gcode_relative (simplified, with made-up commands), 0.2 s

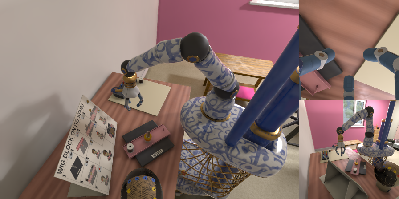R 470 216 133, -1 1 -100, 14 -99 -1, 49, tips 0 -32 146, 28 16 146, -28 16 146. Base. Camera 51 697 823, 37 -59 -71, -84 -55 2

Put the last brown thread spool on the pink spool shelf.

G91 G1 X22.8 Y-42.1 Z0.2 A-0.1 B-0.5 C-0.8 S49.1
